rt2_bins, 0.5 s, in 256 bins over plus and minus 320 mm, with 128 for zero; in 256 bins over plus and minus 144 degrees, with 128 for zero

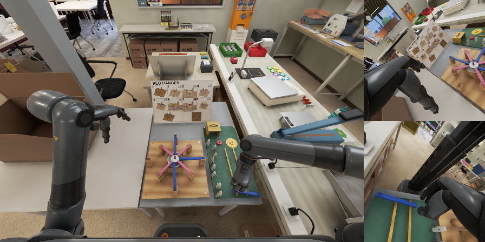R 331 -266 85, 1 1 -100, -90 44 0, 19, tips 17 29 124, 25 65 125, 6 64 125, -13 40 67. L 460 254 342, -1 1 -100, -94 34 1, 96, tips 17 13 122, 29 -106 123, 6 -107 125, -18 -107 121. Base. Head 0 49. Camera 129 0 759, 66 0 -75, 0 -100 0

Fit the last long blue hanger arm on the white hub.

0 120 115 115 128 128 139 202 128 128 128 128 128 128 128 128 128 128 128 128 128 128 128 128 128 128 0 128 128 128 128 128 128 128 128 128 128 128 128 128 128 128 128 128
